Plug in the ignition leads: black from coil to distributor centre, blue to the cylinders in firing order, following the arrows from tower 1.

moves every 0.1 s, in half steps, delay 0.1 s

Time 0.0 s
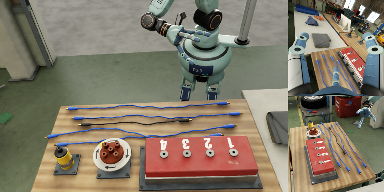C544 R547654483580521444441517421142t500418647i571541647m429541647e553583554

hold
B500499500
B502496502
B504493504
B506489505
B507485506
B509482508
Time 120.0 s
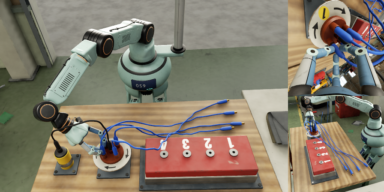C544 R442705391564576486573435479016t500487644i516509645m485509644e443637475

R507476502504500524500
R513470500504502530500
R515474499504502532500i499501500
R511484501506500532500t500496501m501500501
R506494498506500523500i500500501m500500501
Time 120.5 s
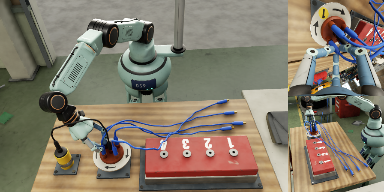C544 R444699392546588488585453476016t500487644i515508644m485509644e451626477

R504498499t500496501
Rt500497501i502501501m498501501
Rt500497501i502502501
Rt500502502i499500502m501499502
Rt500503501
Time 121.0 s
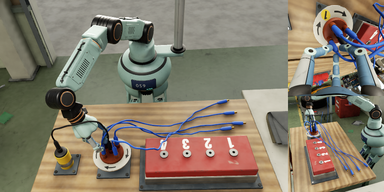C544 R445699392536593490589462475021t500481646i516509645m484510646e454623477

Rt500504501i497499501m503498501
Rt500505500i496498500m505497500
Rt500505500i495497500m505497500
Rt500501500i495497500m505497500
Ri495497499m501499499
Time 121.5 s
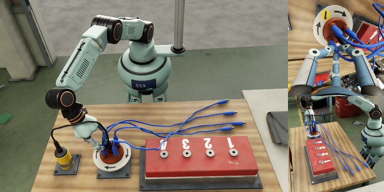C544 R445698392536593490589462475011t500487647i512507647m488507648e454623477

Rt500508496i491495495m510494494
Rt500510496i489495494m512493494
Rt500510495i489494493m512493493
Rt500510496i488494493m513493493
Rt500510495i487493492m514492492
Rt500511495i486493492m515491491
Rt500511494i485492491m516491490
R497502499t500512494i484492490m517490489
R493502498t500513493i483491489m518490488
R491506497t500513493i482490488m519489488
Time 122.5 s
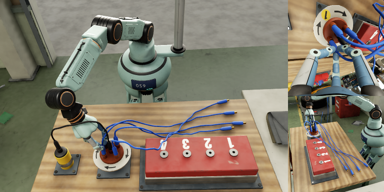C544 R444699392536593490589462475007t500490646i511505647m489506647e454623477

R492510496t500513493i481490488m520488487
R497514497t500514492i480489487m521488486
R499520498t500514492i479489486m522487485
R500524500t500515491i478488485m523487484
R499528498i477487484m524486483
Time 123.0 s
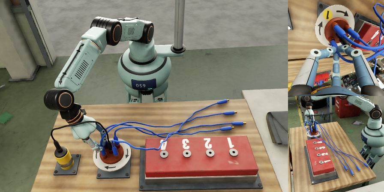C544 R443699391537593490589462476006t500493645i511506646m490507647e453625476

R501530496t500515491i476486483m524485482
R503528495t500515491m525484482
R501524497t500515491i474486482m526483481
R502524499t500516490i474485481m527483480
R501524502i473485480m528482479
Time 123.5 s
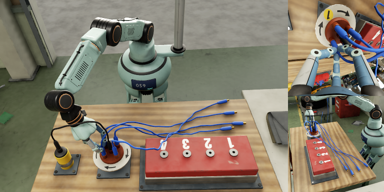C544 R443701391537592490589462476005t500494644i511506646m490508647e453625476

R499522503t500517489i472484479m529482478
R501514502t500518489i471484478m529481477
R502506499t500518488i471483477m530480476
R502500499t500519487i470483475m531480474
R500496500
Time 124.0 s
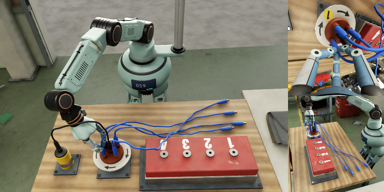C544 R443701391537593490589462475004t500494644i511505646m490507647e453625476

R500496500t500520486i468483474m533480472
R500496500t500516490i474487481m527484480
Rt500514491i476488483m525486482
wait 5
R501496502
hold
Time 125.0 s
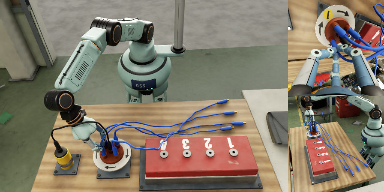C544 R443700391536593490589462475003t500495644i511503646m490505647e453625476

R500498500
hold
Rt500511493i478491485m522489484
Rt500503498i488497493m512495492
Rt500492501i500504499m500502498
Rt500489503i504506501m496504500
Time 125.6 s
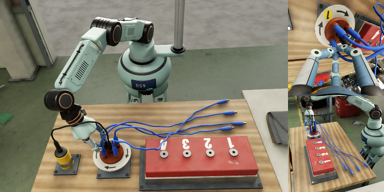C544 R443700391536593490589462475002t500494644i511502646m490504646e453625476

Rt500488503i504507501m495505501
Rt500494502i504506501m496505501
R492496503t500496501i504503501m496503501
R481486506t500499500i502501500m498501500
R466476518
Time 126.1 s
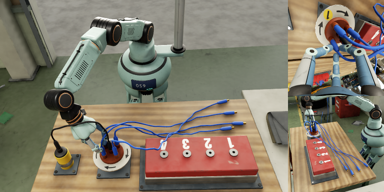C544 R443699391536593490589462475020t500482647i515510647m485509646e453625477

R454470532
R449466551
R454464572
R465464590t500494500i505502500m495503500
R480466597
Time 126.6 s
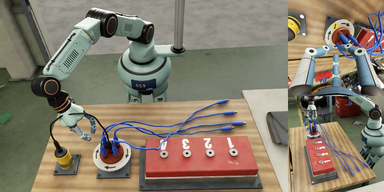C544 R432692400536593490589462475022t500481647i516510646m484510646e449616484

R499466597504506499500m496502500
R511464596509518497500
R520460586513526496500
R527462575515530495500
R534472558517532494500
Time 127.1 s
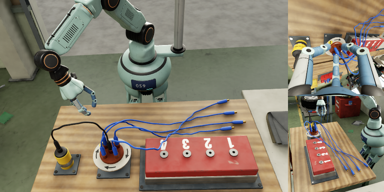C544 R430683425538592491585461465033t500475647i521512647m479512646e454597502

R543480547519532494500
R556486540521532493500
R565494531518530492500
R571502523518530492500
R570508515519530494500
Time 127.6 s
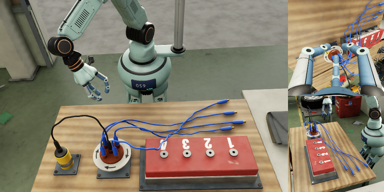C544 R444677441542591494566465433033t500475647i521512647m479512646e463588513

R569510511519530494500
R570512508519532494500
R572514508519532494500
R571516504519530494500
R570518502519530494500
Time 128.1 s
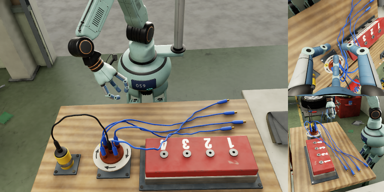C544 R462679444545589496543475413033t500475647i521512647m479512647e470585517

R570518500519530494500
R572518501519532494500
R571520499519532494500
R569520498521530493500
R568520496521530493500
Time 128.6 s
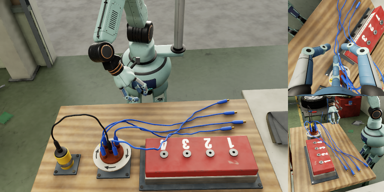C544 R484685445550587499511492401033t500475647i521512647m479512646e475584517

R568522496520530496500
R570522496520530496500
R570522494522530495500
R570524494521530493500
R570524494521530493500
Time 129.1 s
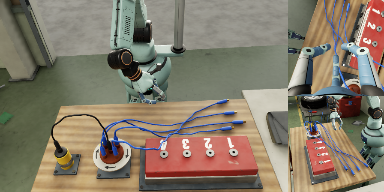C544 R504691444554584501483513402033t500475647i521512647m479512647e479586513

R570524494522530495500
R569524492522528495500
R569524492522528495500
R569526492522530495500
R568526490522530495500
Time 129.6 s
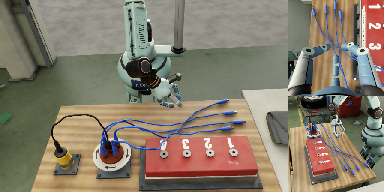C544 R523697442558581503458533416033t500475647i521512647m479512647e484589506

R568526490522528495500
R568528490522528497500
R566530491522528497500
R566530491522528495500
R566530491523528494500
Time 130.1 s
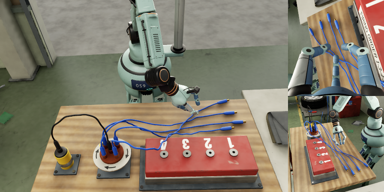C544 R540704440561579504440549437033t500475647i521512647m479512647e490594498

R568532488524530496500
R566534489524528496500
R564536489523528494500
R564540489524528496500
R564542489524528496500
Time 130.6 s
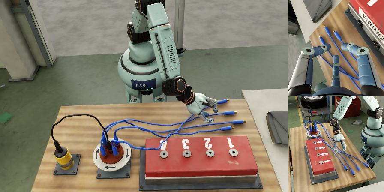C544 R561714437566575505429564471033t500475647i521512647m479512647e499603490

R560546491520522496500
R550554492514516497500
R536550494508510497500
R520538497
R509524501500502500500
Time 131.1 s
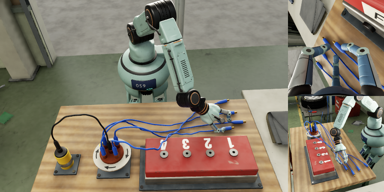C544 R575728434568573505427568495033t500475647i521512647m479512647e508614482

R503510501
R500502500
hold
hold
R505512509499498498500t500503499i497499499m503499499
R510524518t500508497i491495496m509495496
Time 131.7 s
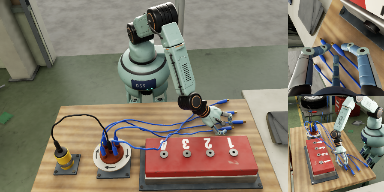C544 R577731434568573504427568496033t500475647i521512647m479512647e509617481

R506526513500498500500t500503499i497498499m503498499
R502522506t500505498i493496497m507496497
R500520500t500501501i500500502m500500502
R500518500
R500514500t500501502i505503503m495503503
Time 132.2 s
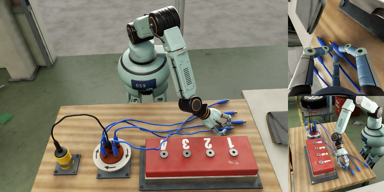C544 R578737437568573505428569495018t500482645i515508644m485508644e511620479

R500510500t500502501
Rt500504500
Rt500505500m497505501
Rt500501500i501503501m500503501
Rt500505497i494499498m507499498
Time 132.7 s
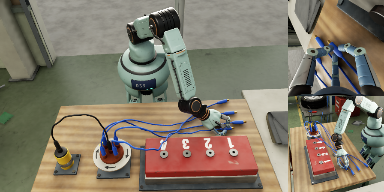C544 R578738437568573505428569495017t500485647i515506645m484506645e511621478

Rt500505497
hold
Rt500505498i494499498m506500498
R502502499t500506498i493499498m507499498
R502492499t500507497i492498497m508499497
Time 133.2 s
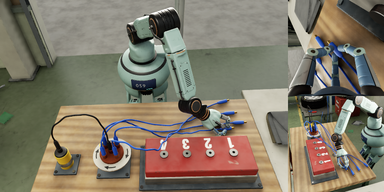C544 R578738437568573505428569495014t500485646i514506644m486505645e511621478

R502476499t500507497i491497496m509498496
R500462500498500501500t500507497i490496495m511496495
R490446495493500504500i489495494m512496494
R479436488484500509500t500506497i488495494m513495494
R470434480477500514500i487494493m513495493
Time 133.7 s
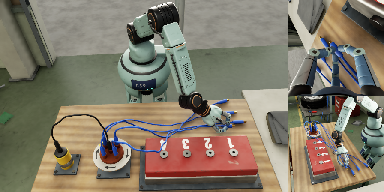C544 R577730436567574504427568493010t500491644i514506645m486506645e510615482

R465440476475500519500t500507496i486493492m514494492
R459444472472500522500t500508496i485493492m515493492
R457448472473500526500i484493491m516493491
R454454471475500527500t500508496i484492491m517493491
R454458471476500529500
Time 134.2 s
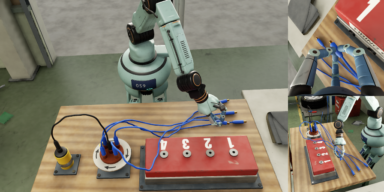C544 R567714429553583485416550479009t500492644i513506645m486505645e504600494

R454462471478500530500
R454462469481500532500
R453464467484500533500i483493491
R451466468484500535500
R449466466487500536500
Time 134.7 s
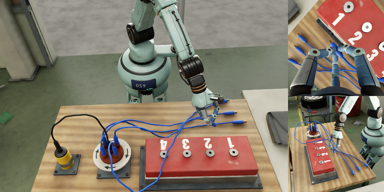C544 R554703420530590468407521471008t500492644i513506645m487505645e502594502

R449468466487500538500
R448470465489500537500
R448472465494500538500
R446474465496500539500
R446476465498500539500
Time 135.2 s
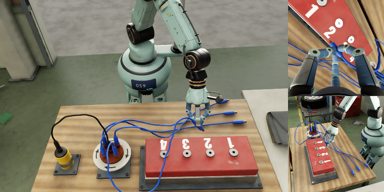C544 R539694410500591458406486469008t500492643i513506645m487505645e502593503

R444480464500500538500t500507496i483493490m518494490
R441482463502500537500
R441486463506500536500
R439490463508500537500
R439500461510500537500
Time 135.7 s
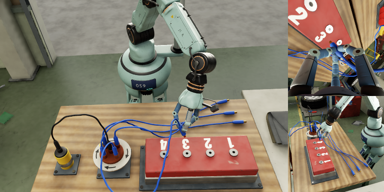C544 R523689400470586459416456468008t500492643i513506645m487505645e505598497

R438510460511500534500i482493490
R449528466510500530500
R463544477509500522500
R481546487506498513500t500506497
R492538496
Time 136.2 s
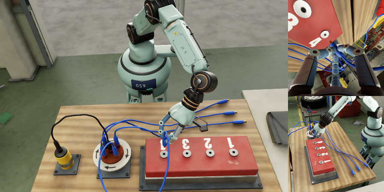C544 R508694391446578468432437462008t500492643i513506645m487505645e508611485

R498522501
R501508502
hold
hold
hold
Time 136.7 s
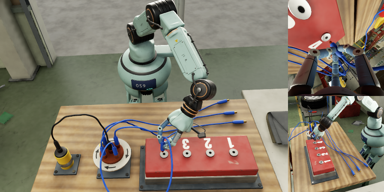C544 R507699391445577468433436461008t500492643i513506645m487505645e508613483

hold
R511502501499500498500i481494489
R522506501500500494500
R517510501
R504514499
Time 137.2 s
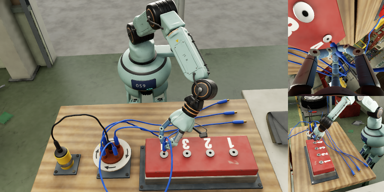C544 R509700391446578468432438461008t500492643i513506645m487505645e509614483

R497512499
R494510500
R490510501
R485512501
R491510499
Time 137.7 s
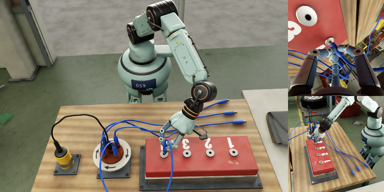C544 R508703391447579468432438461008t500492643i513506645m487505645e509615482

R498506501
R501508502t500505497
R502510499
R504508499
R504508499m518493489
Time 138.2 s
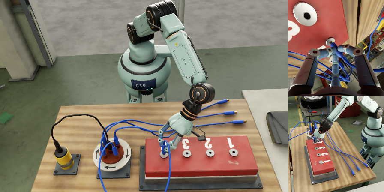C544 R508705391447578468432438461008t500493643i513506645m487506645e509615482

R502508499t500504498
R498508501
R497508499i480494489
hold
Ri481494489
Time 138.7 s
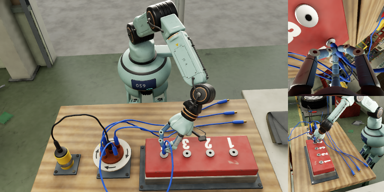C544 R508705391447578468432438461008t500493643i513506645m487506645e509615482

hold
hold
R496510499
hold
R497510499
R502508499i480493488m519494490
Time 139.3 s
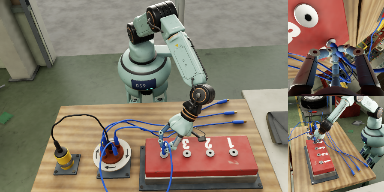C544 R508706391447578468432438461008t500493643i513507645m487506645e509616481

Rt500503499
R498508501
Rm518493490
hold
hold
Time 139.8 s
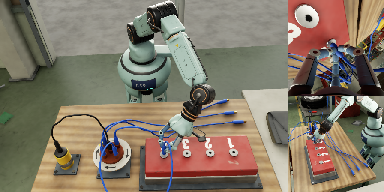C544 R508706391447578468432438461008t500493643i513507645m487506645e509616481

Rt500502499i490497495m510496495
Rt500500499i499500500m501500500
Rt500498500i502501500m498501500
Rt500495501i503501500m497502500
Rt500487502i506504500m493504500
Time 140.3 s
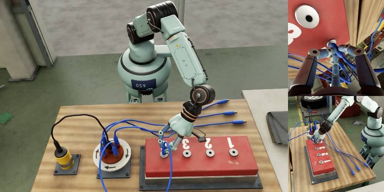C544 R508707391447578468432438461011t500493642i515508646m486507645e509616481

Rt500487503i508505501m492505501
Rt500490502i506504501m496503501
Rt500495502i501501501
R501494497501500497500t500497501
R501484496505500490500
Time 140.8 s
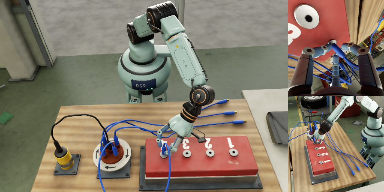C544 R508707391447579468432438461032t500478646i522512646m479511646e509616481

R498478494511502484500m500501501
R494474494516502478500
R491476492516500473500
R493484492513498477500
R496494495509500484500
